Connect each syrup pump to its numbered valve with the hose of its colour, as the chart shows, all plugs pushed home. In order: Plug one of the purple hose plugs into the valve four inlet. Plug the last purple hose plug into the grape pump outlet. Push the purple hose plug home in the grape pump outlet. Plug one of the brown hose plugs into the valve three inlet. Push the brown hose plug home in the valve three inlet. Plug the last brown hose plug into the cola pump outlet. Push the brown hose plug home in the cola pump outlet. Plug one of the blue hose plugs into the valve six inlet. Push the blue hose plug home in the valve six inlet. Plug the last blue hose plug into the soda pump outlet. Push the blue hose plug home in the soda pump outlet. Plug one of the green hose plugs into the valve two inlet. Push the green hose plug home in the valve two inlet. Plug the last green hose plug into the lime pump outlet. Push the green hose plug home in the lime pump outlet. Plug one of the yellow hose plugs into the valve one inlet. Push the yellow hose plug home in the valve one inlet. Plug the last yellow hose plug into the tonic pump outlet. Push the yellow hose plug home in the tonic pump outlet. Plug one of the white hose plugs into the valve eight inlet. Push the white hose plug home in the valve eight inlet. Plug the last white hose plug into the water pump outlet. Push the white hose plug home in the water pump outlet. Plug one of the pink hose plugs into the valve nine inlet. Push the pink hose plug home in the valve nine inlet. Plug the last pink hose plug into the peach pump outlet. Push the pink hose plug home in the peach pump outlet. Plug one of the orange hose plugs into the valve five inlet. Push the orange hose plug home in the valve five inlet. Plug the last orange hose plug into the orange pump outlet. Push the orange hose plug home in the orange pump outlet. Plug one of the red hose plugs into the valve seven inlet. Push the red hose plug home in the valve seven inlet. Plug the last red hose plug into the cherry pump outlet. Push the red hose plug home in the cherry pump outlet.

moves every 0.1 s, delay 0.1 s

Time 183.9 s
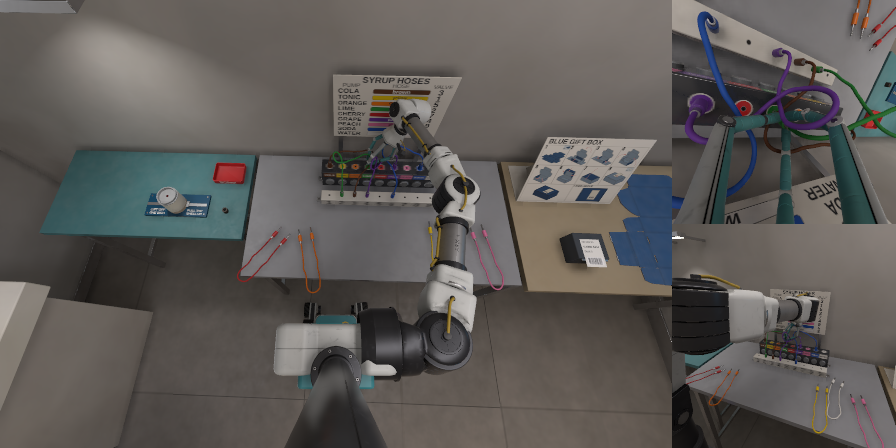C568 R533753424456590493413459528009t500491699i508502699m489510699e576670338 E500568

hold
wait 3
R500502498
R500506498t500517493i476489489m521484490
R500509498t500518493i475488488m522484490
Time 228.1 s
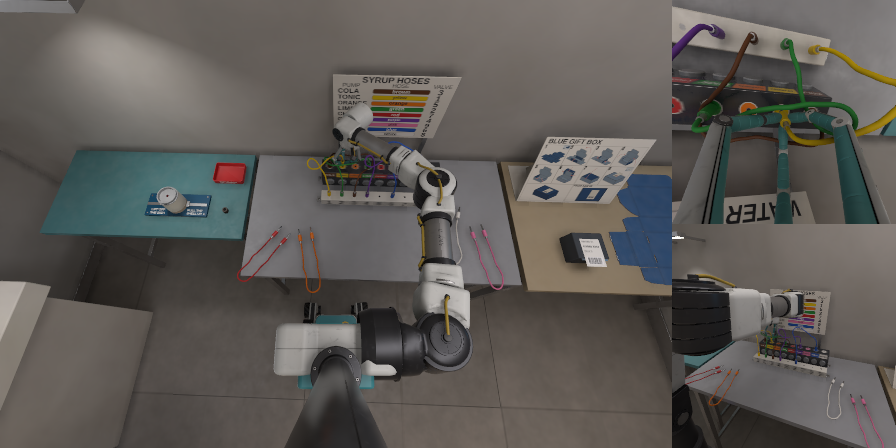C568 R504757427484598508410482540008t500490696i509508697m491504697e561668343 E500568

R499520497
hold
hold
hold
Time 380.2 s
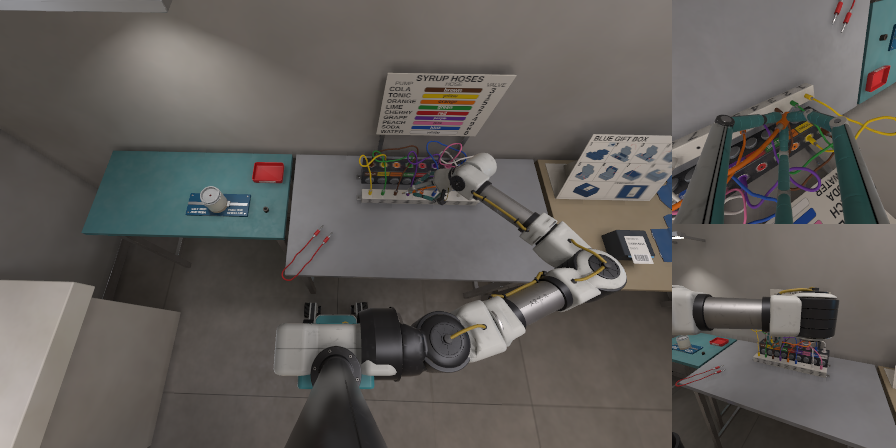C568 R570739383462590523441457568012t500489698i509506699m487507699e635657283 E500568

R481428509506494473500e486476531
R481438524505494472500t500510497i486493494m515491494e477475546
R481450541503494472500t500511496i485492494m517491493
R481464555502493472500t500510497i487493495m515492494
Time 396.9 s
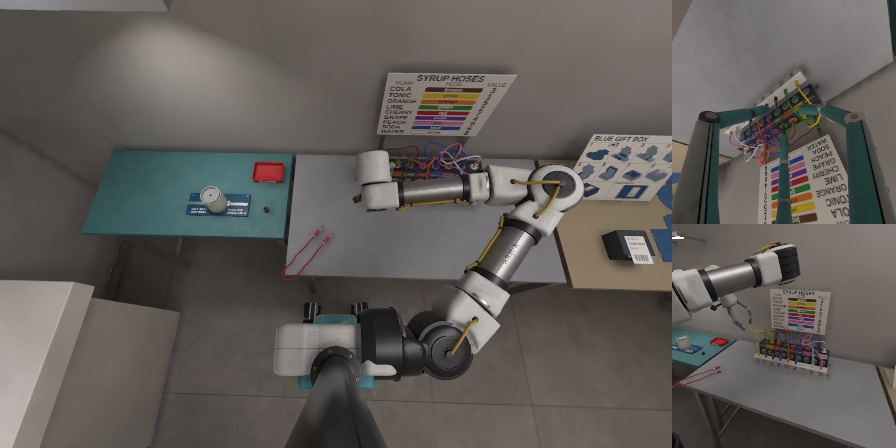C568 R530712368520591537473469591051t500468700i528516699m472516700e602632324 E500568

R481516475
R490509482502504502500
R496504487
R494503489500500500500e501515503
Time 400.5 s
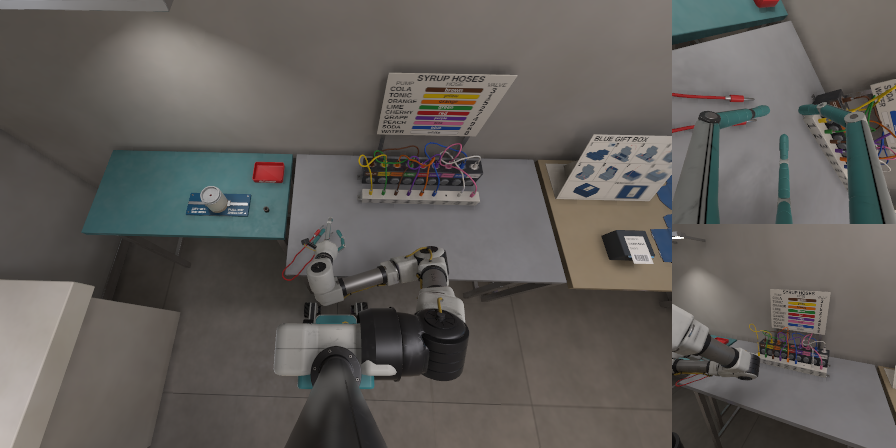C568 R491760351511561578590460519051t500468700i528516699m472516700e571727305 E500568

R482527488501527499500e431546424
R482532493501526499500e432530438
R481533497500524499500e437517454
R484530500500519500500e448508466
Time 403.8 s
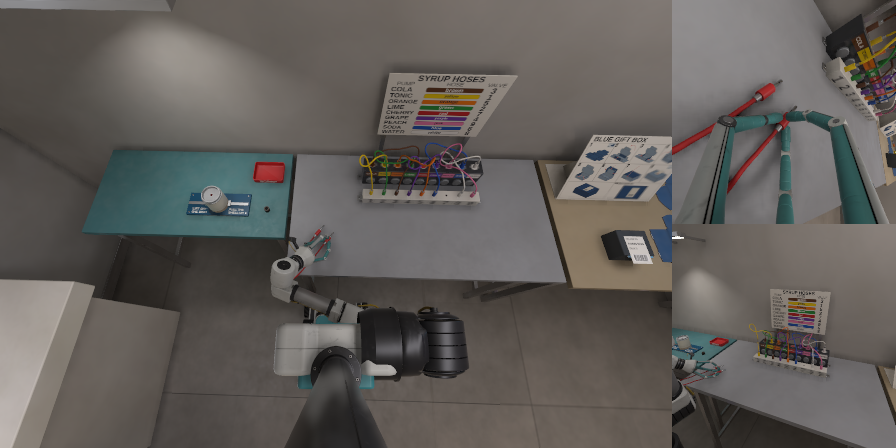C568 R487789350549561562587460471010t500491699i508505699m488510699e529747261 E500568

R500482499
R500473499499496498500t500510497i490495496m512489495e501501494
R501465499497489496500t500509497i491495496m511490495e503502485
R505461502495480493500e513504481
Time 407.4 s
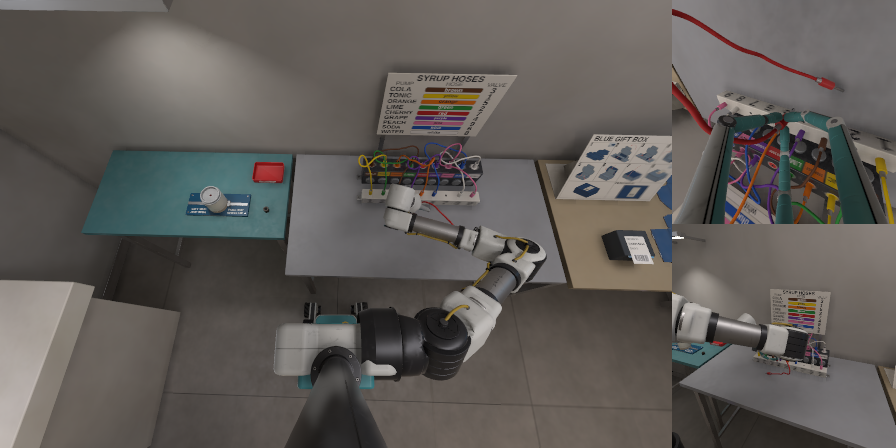C568 R585760375544585529417526549009t500490699i506503699m487509699e623685297 E500568

R571499508
R566501517
R558504530
R545507539
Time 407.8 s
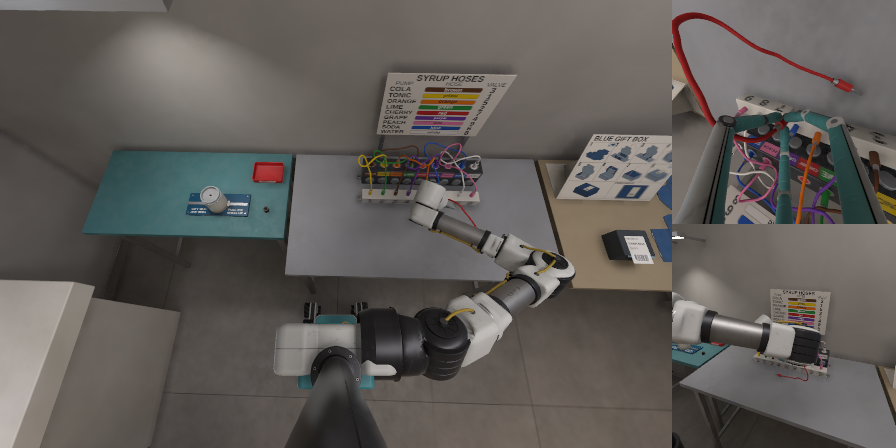C568 R605760379544585529417526549009t500490699i506503699m487509699e629680289 E500568

R531508543t499512496i494496498m514488494
R519507540501499499500t499513495i492495497m516487493
R512505531t499514495i490494496m517486492
R507503521t499515494i489494495m518485491
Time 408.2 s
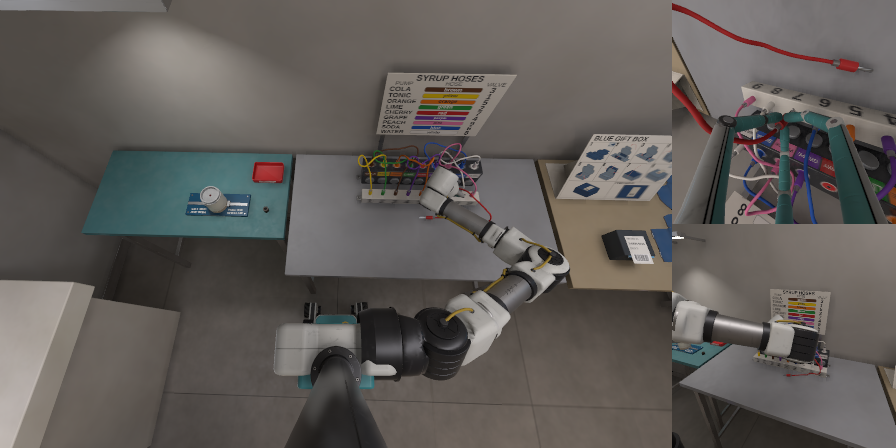C568 R615763392544585529417526549008t500491699i506503699m487509699e627681292 E500568

R503501511t499513495i493496497m515487493
Rt499510496i496497498m512489495
Rt499510496
Rt499511496m513488494
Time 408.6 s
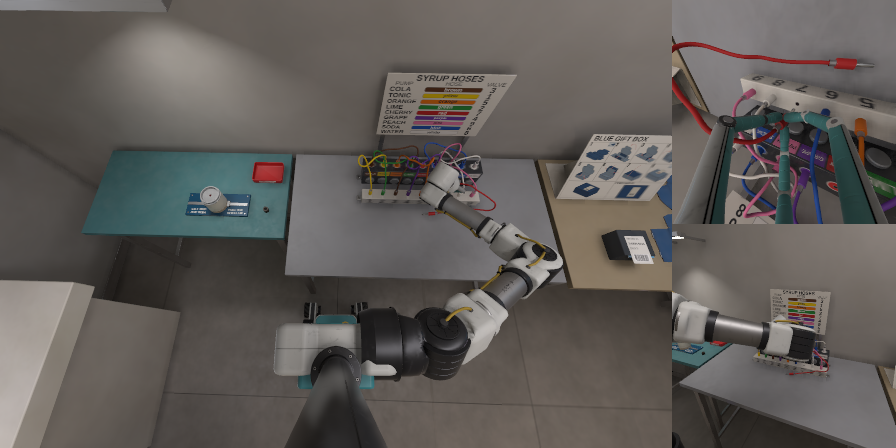C568 R617764397544585529417527549009t500490699i506503699m487509699e625682295 E500568

Rt499511496
hold
hold
hold
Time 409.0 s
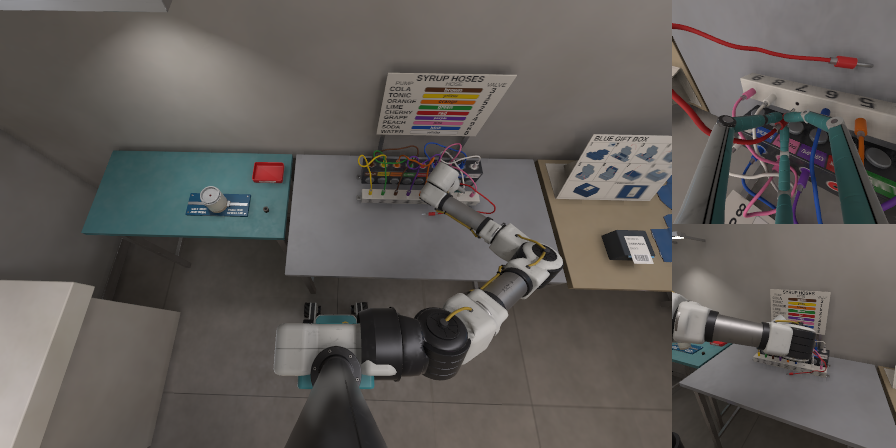C568 R617764397544585529417526549009t500490699i506503699m487509699e625682295 E500568

hold
hold
hold
hold
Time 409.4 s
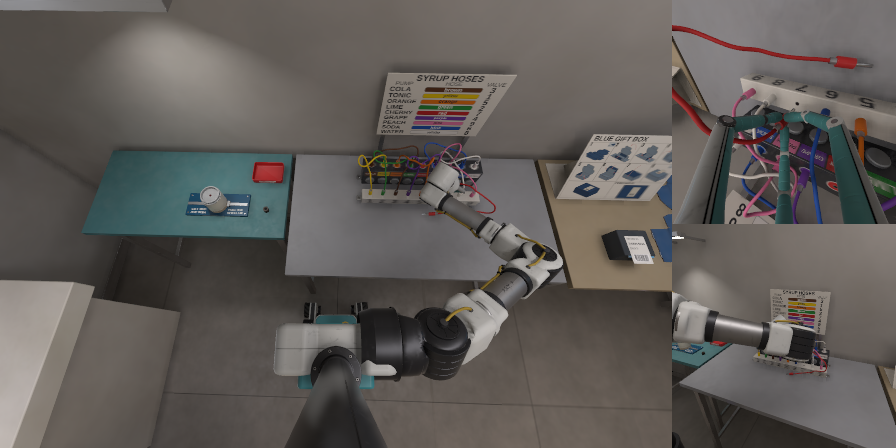C568 R617764397544585529417526549009t500490699i506503699m487509699e625682295 E500568

hold
Rt499511496i496498499
hold
hold
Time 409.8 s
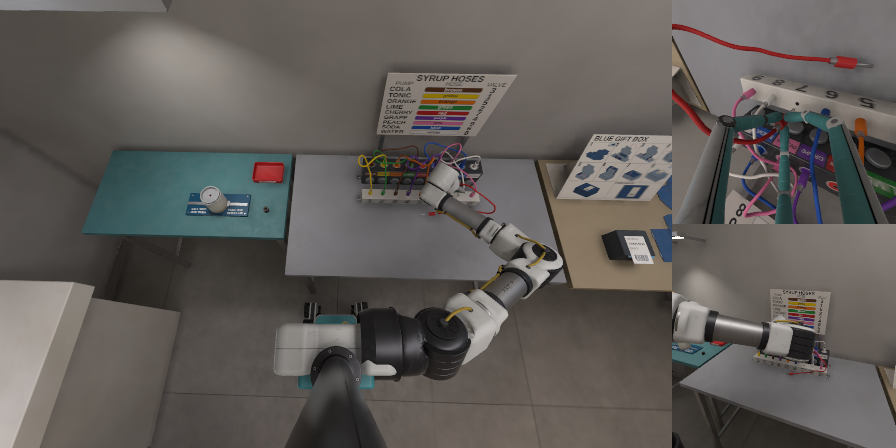C568 R617764397544585529417526549009t500490699i507503699m487509699e625682295 E500568

hold
hold
hold
hold
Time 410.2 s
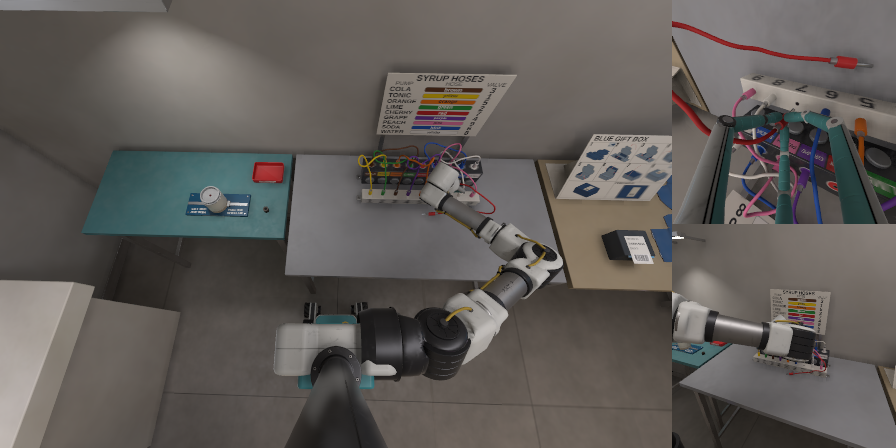C568 R617764397544585529417526549009t500490699i507503699m487509699e625682295 E500568

hold
R498501500497500500500
R498504501495500500500
R498506503493500499500
R498507503492500499500
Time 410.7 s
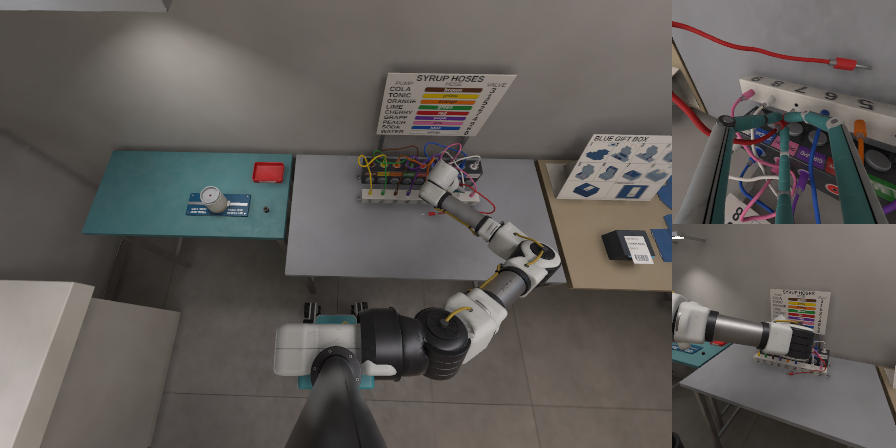C568 R617766397544586526417529547009t500490699i507503699m487509699e623683298 E500568

R499507501
R499506499
R500506498
R499505498
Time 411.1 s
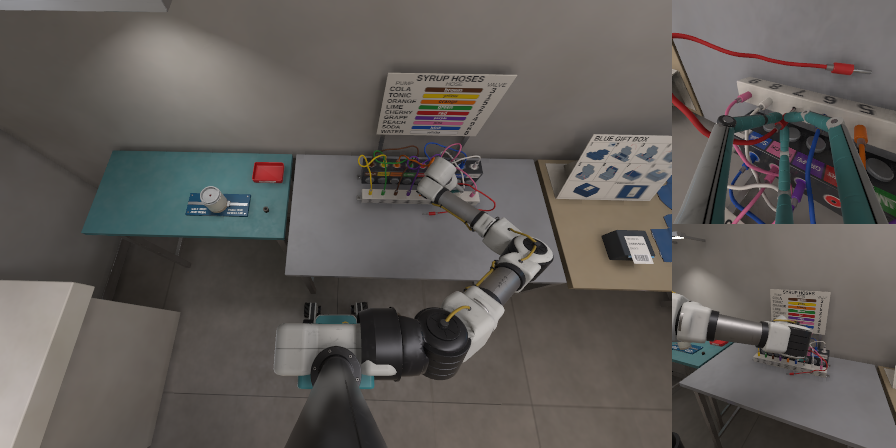C568 R617768397545587521417531546009t500490699i507503699m487509699e621684300 E500568

R498504499
hold
hold
R499498499
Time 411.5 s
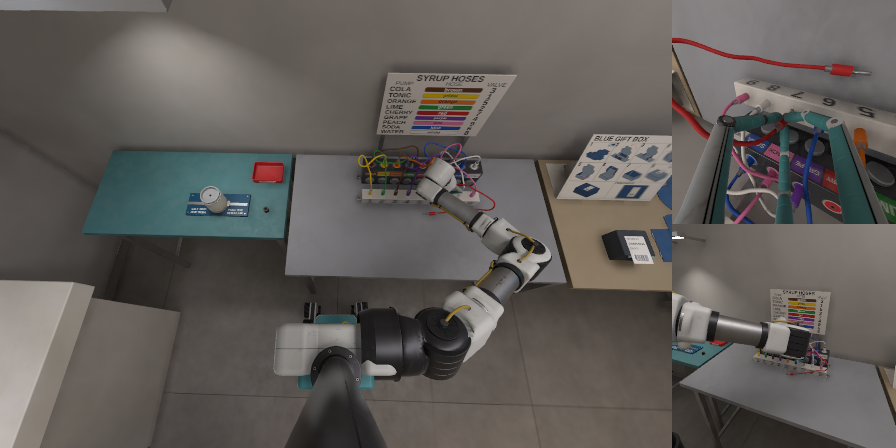C568 R617770397545587521417532546009t500490699i507503699m487509699e621684300 E500568

hold
hold
hold
R499501499t499514495i493496497m516485492
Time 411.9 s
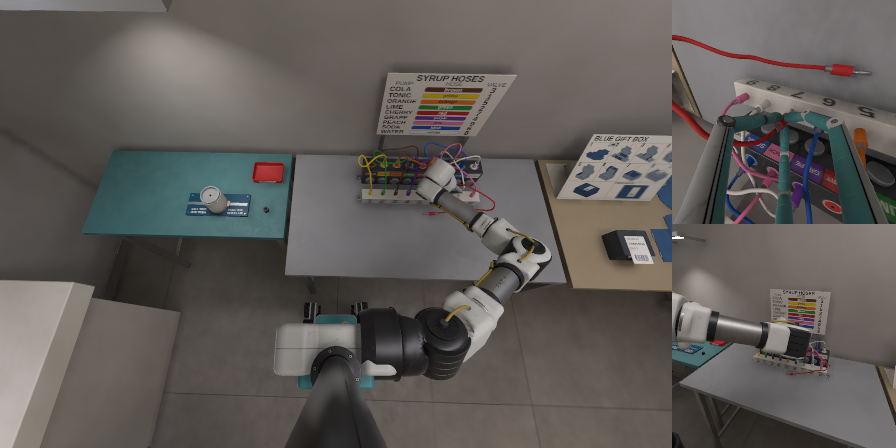C568 R617770397545587521417531546009t500490699i507503699m487509699e621684300 E500568

R498505498t499514495i492495497m517485492
R498508498t499515495
R498509498t499515495
Rt499517493i491495496m520484490
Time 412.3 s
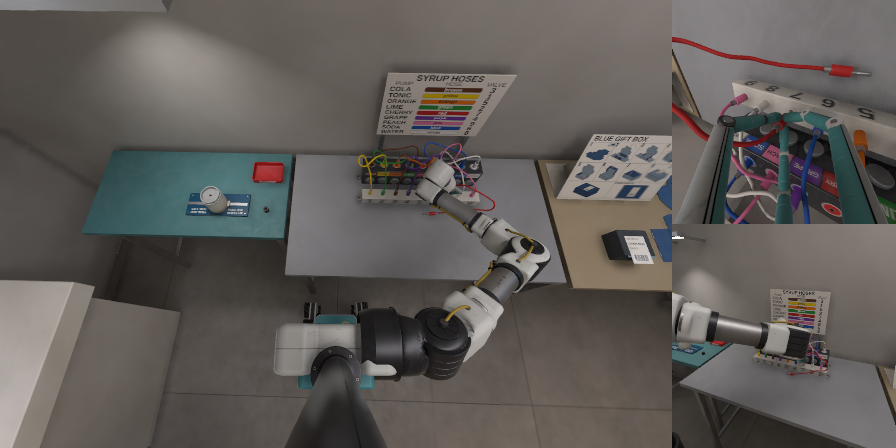C568 R617772397545587522417531546008t500490699i506502698m487508699e620685301 E500568

Rt499519493i488494495m522483489
Rt499520492i486492494m525482488
Rt499520492i486493494
Rt499519492m523482488
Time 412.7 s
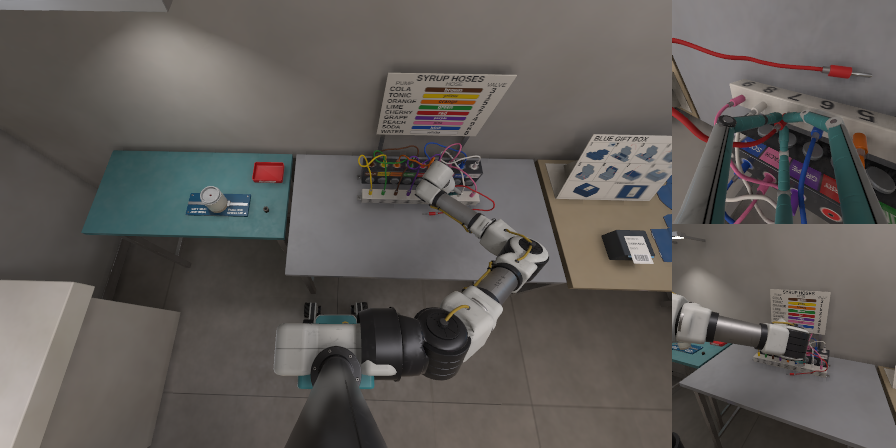C568 R617773397545587521417531546008t500491699i505502698m487508699e620686301 E500568

Rt499519492
Rt499519492i487493494
R499500499t499510497i493496498m512491495
R499499499t500500501i500500501m500500501
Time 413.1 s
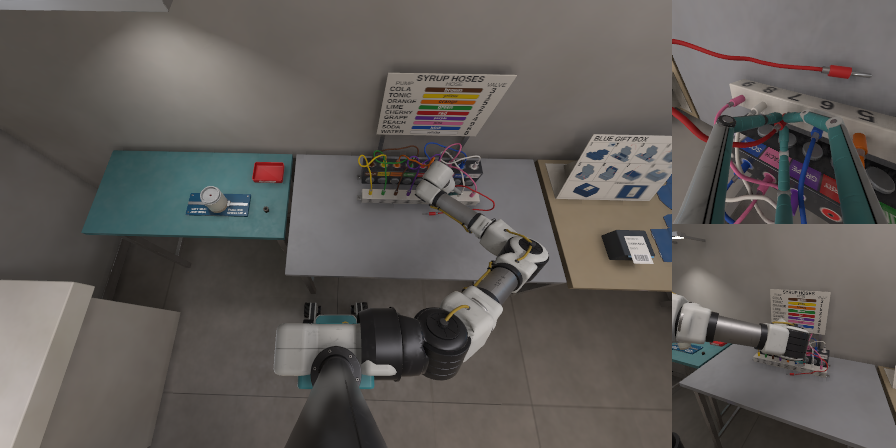C568 R617773397545587521417531546008t500491699i505502698m487508699e620686301 E500568

R500498500499500503500t500499500i501501500m499500500
R502497502496501509500t500499500i502501500m499501500
R505496503495501514500t500499499m499501499
R506495504494501518500t500498500i503502500m498501500
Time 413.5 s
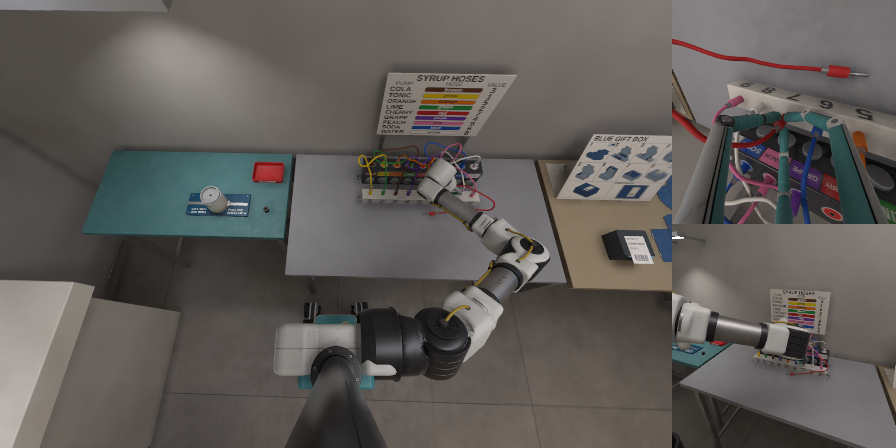C568 R617773397540590519416528546012t500488699i507503698m485509699e620685301 E500568

R506495504494501519500t500494499i508505500m496502500
R506495504493501519500t500493500i509507500
R504496504495500516500t500496501i507505501m499500501e498492507
R502496502497500510500t500499501i502502501m502499501
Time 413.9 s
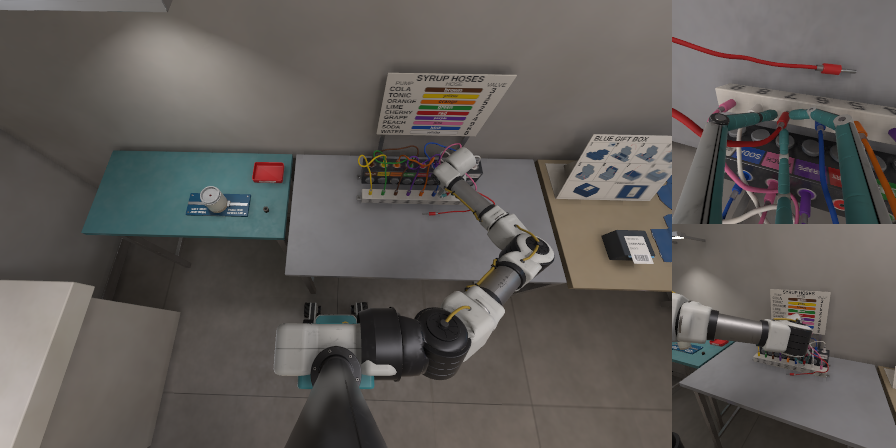C568 R618773398520597511412513545026t500481699i516509699m481511699e621682301 E500568

hold
Rm502499500
hold
hold
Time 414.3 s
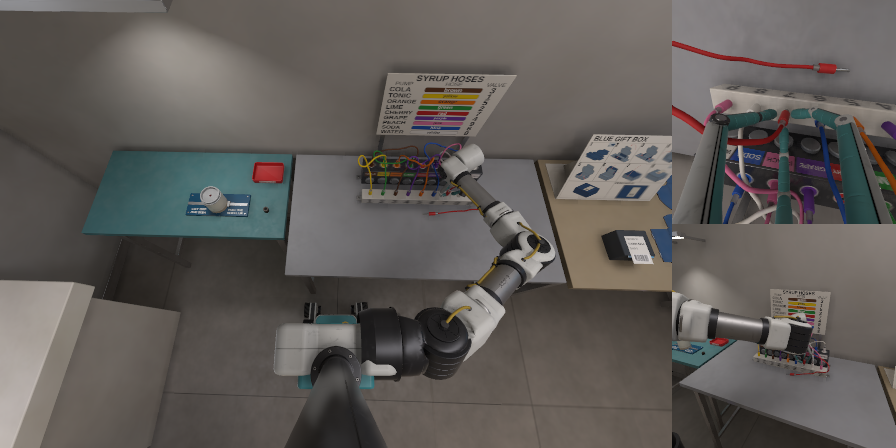C568 R618772399514598510411508545026t500481700i516510699m483510700e621681302 E500568

hold
hold
hold
Rt500504500i497498500m504498500
Rt500506500i496498500m505497500
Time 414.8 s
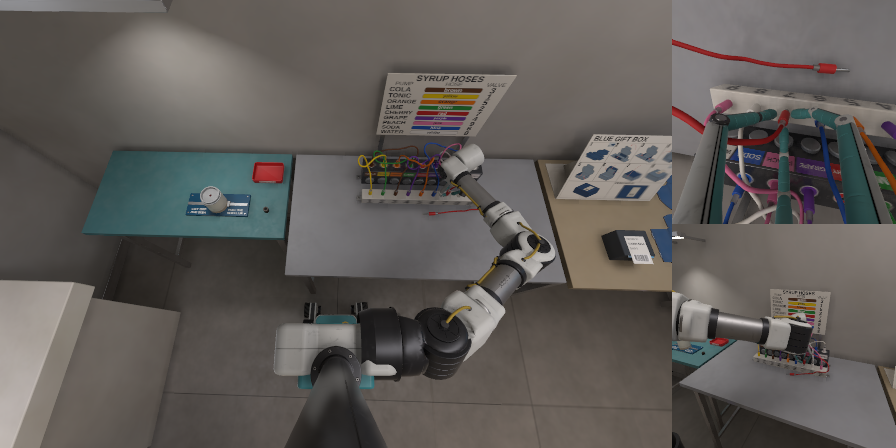C568 R618772399514598510411508545025t500481700i516509699m484509700e621681302 E500568

R498498498t500505500i496498500m505497500
Rt500506500i496498500m505497500
Rt500501500i496497500m505497500
Ri496497500m501499500
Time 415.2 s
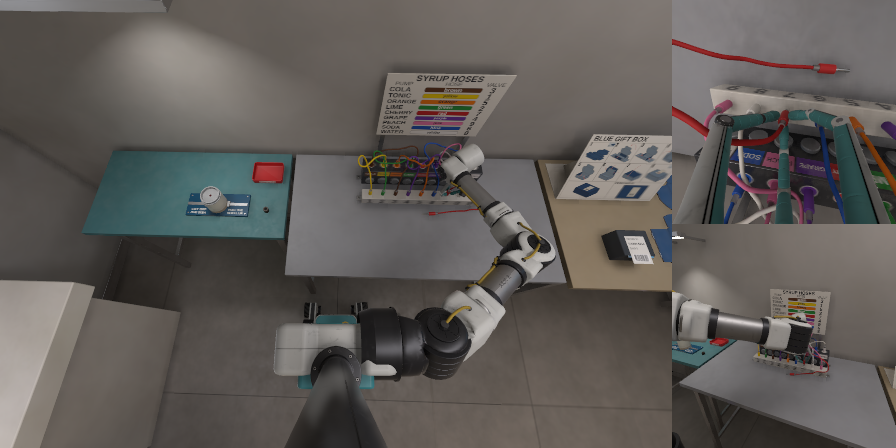C568 R618772398514598510411509545014t500487700i512507700m489506700e621681302 E500568

Rt500510496i489494496m512493495
R499499499t500523491i475486488m527485487
Rt500526490i471483485m531483484
hold
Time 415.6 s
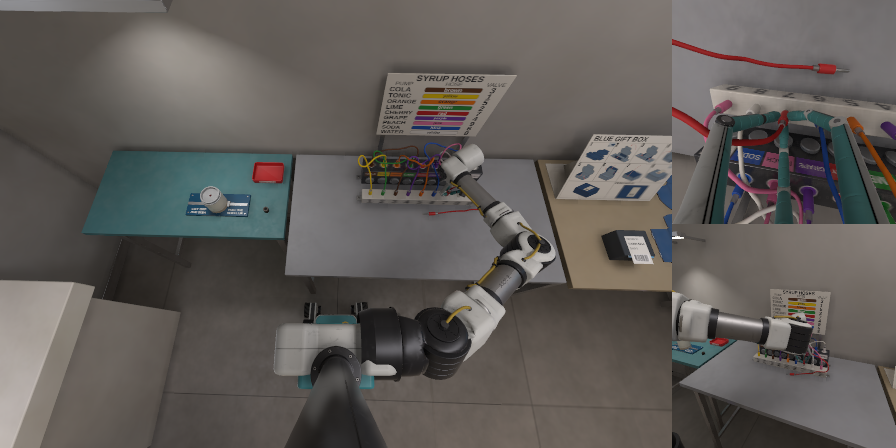C568 R618772398514598510411508545010t500488699i510506700m491505700e621681302 E500568

Rt500524490i472483485
hold
hold
hold
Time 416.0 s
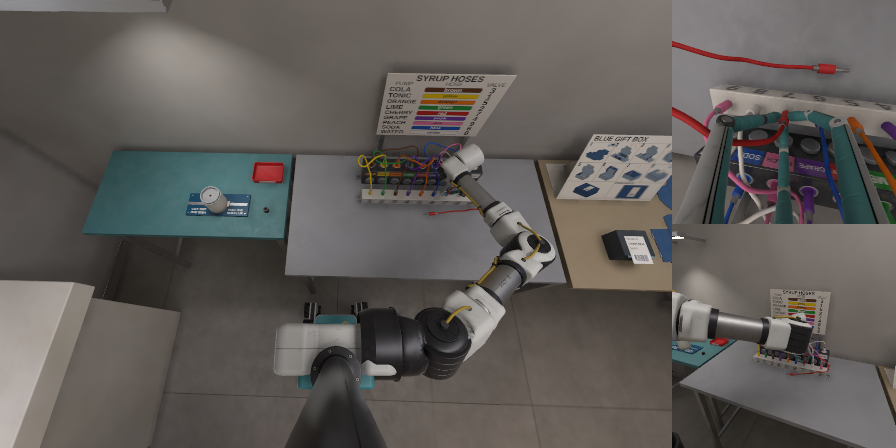C568 R618773398514598510411508545009t500489699i510506699m491505700e621681302 E500568

R498499499
R498503499
R498507498
R498511498t500525489i470482484m531482483
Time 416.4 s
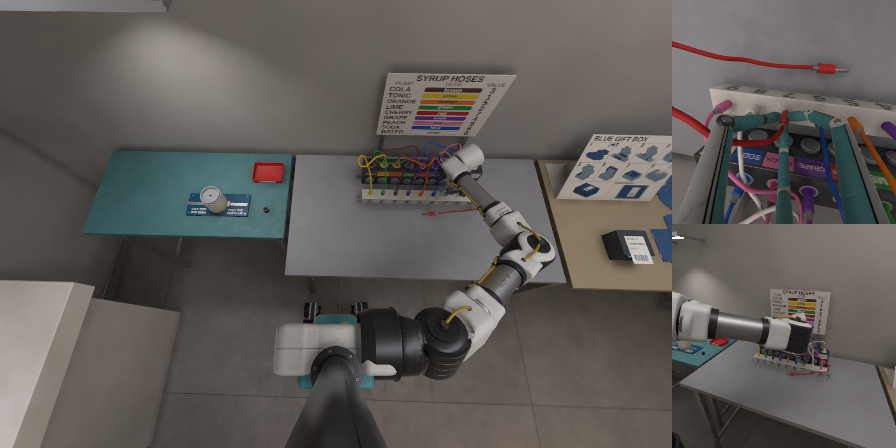C568 R618773399514598510411508545009t500489699i510506699m491505700e621681302 E500568

R498515498t500528488i466480482m535480481
R498518498t500531486i463478479m538479478
R498519498t500533485i462477478m540478476
R498519498
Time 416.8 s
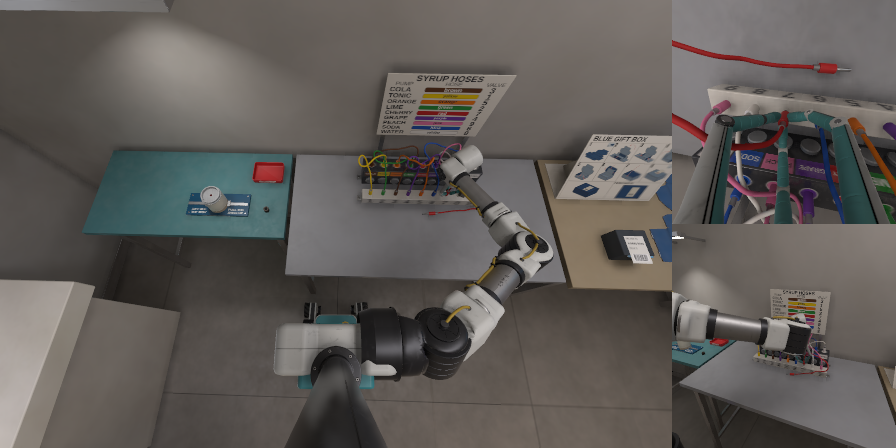C568 R618774400515598511411508545008t500489698i508507698m490503699e621682303 E500568

hold
hold
hold
hold
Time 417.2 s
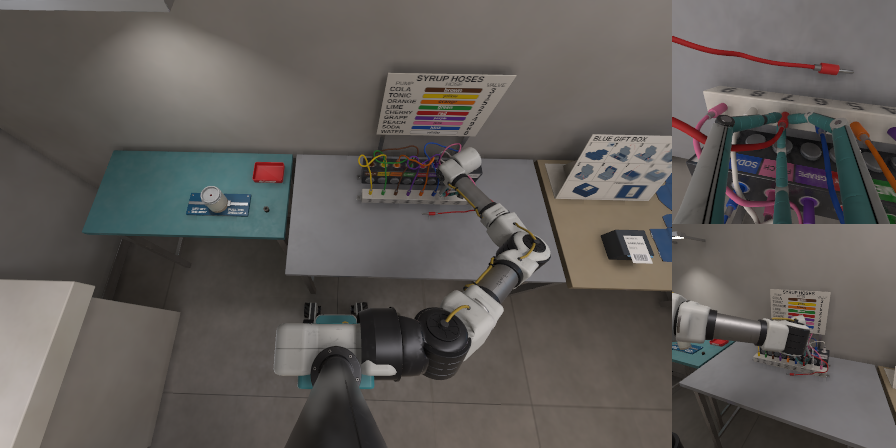C568 R619776400515598510411509545008t500490698i506508698m489501699e620683304 E500568

hold
hold
R498504499t500531486i466476480m541482477
R499499500t500518493i480484489m527490487
R499498500t500494499i504498499m501504497
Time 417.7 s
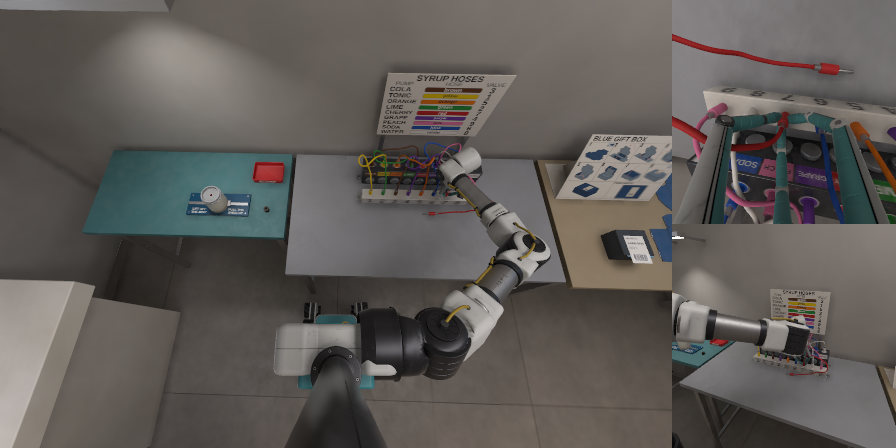C568 R619776400515598510411509545008t500490698i506508698m489501699e620683304 E500568

R499497499t500480501i519507501m485514500
R499494499t500478502i522509502m482516501
R499490498
R498483497t500496501i506503501m495503501
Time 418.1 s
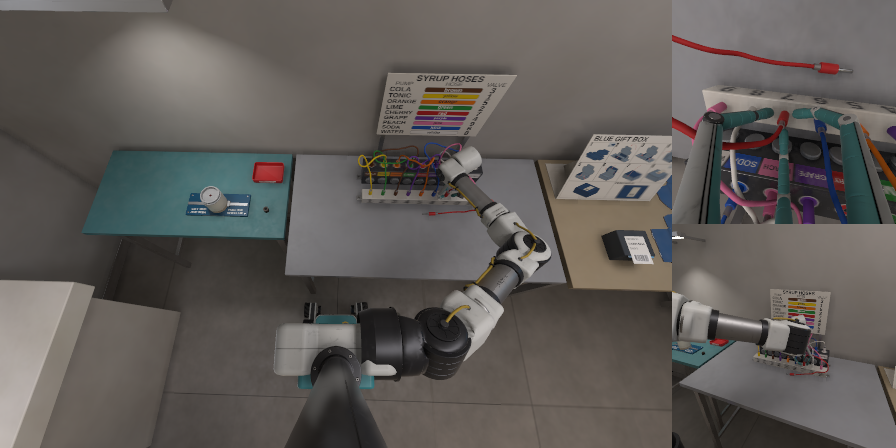C568 R618776399514599510411509545042t500471699i523513699m477513699e620683302 E500568

R497477496t500501500i500500501
R495467495i499499500m501499500
R492458495500500501500
R490447492501502506500
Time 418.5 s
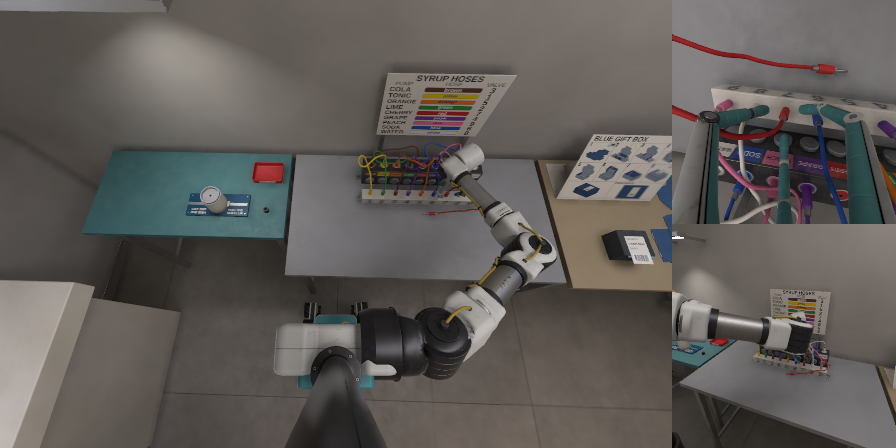C568 R617768398514598510411508545052t500468700i528516700m472516700e622679300 E500568

R487441488503505513500
R486447481504509523500e524476470
R486461475505511531500e526479462
R490489473505513537500e524486458
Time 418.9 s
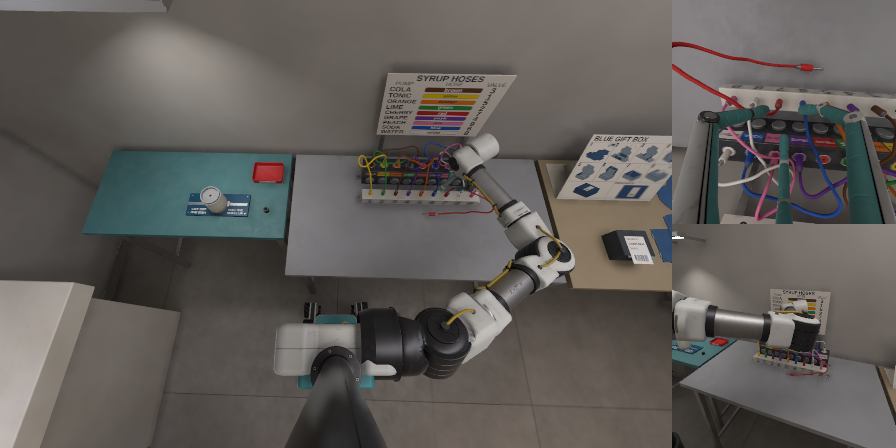C568 R613753395503599513413496549051t500468700i528516700m472516700e628673295 E500568

R494516473504514540500
R499536475502514542500
R502545478500513542500
R503548479499512539500
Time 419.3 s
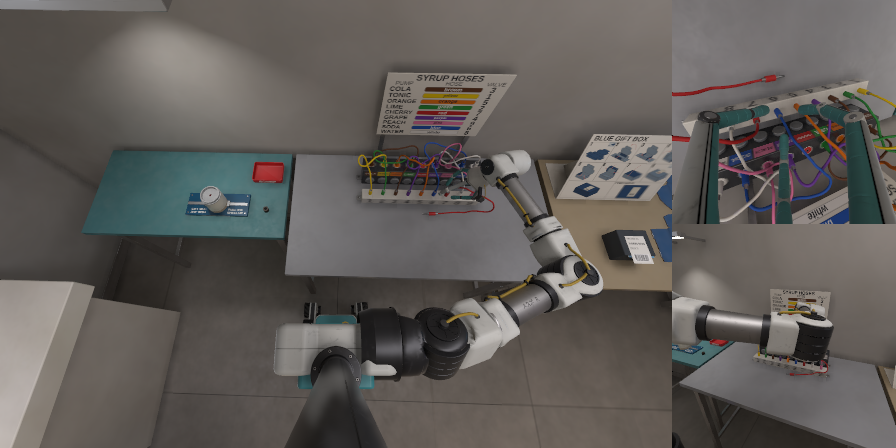C568 R607753387464591519431460560051t500468700i528516700m472516700e634670282 E500568

R502549480498510536500
R501546480498508528500
R498542481499505520500
R497533484
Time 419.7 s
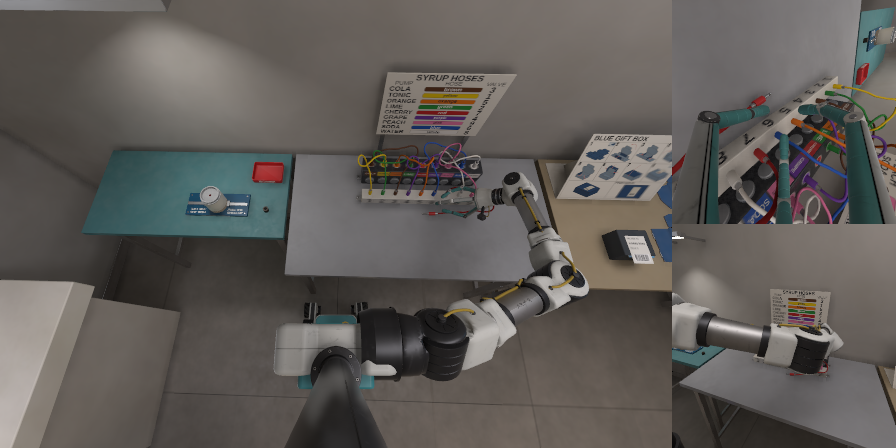C568 R606770380430567524463437569051t500468700i528516700m472516700e630682283 E500568

R497525487500501505500
R498514491
hold
hold
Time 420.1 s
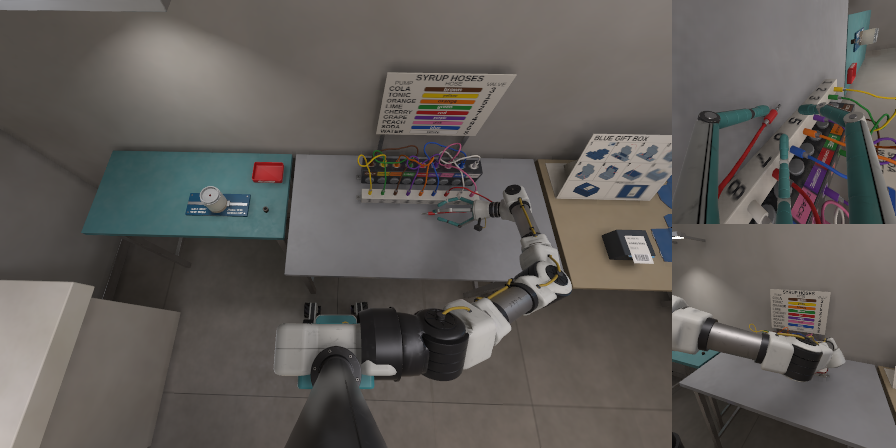C568 R605778377426562525468435569051t500468700i528516700m472516700e628686284 E500568

hold
R498498499
hold
hold
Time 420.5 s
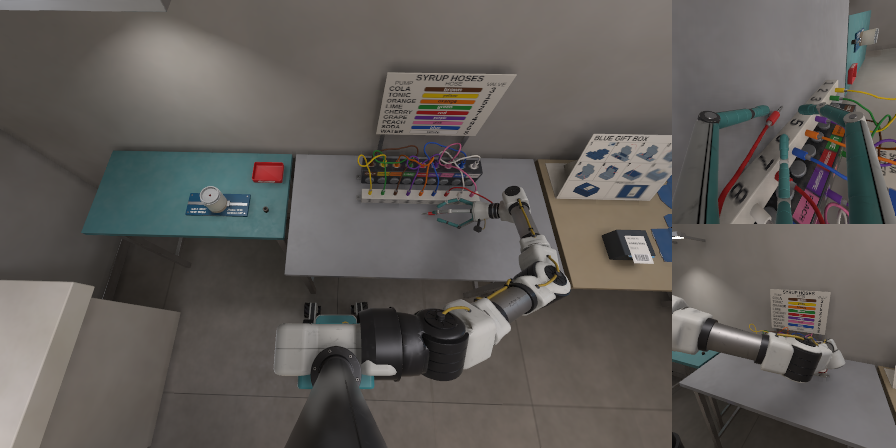C568 R605778376426562525468435569051t500468700i528516700m472516700e628687283 E500568

hold
hold
R494504501499501494500t500504500i496498500m504498500
R489510504499502489500t500505500i495498500m505497500
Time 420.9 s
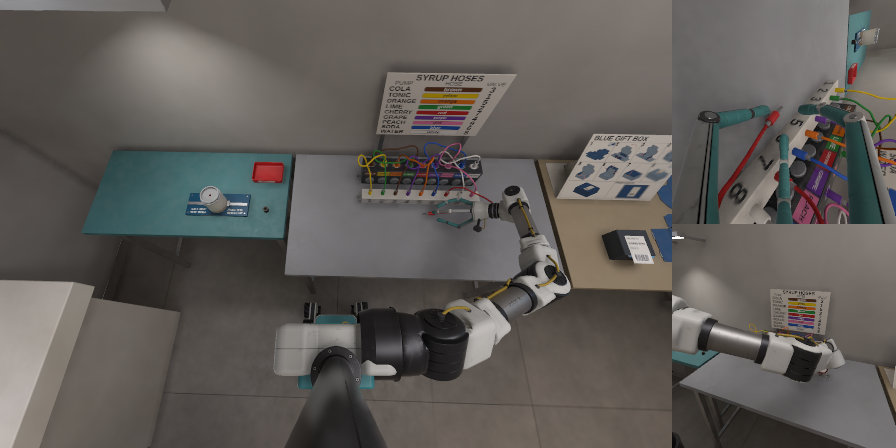C568 R605779377427564524468436570049t500469700i527515700m473516700e628686283 E500568

R489515506499502488500t500505500i495498500
R493516506500502491500t500505500i496498500m505497500
R498515505t500505500i496497500m505497500
R500511504500501497500t500505500i496497500m505497500
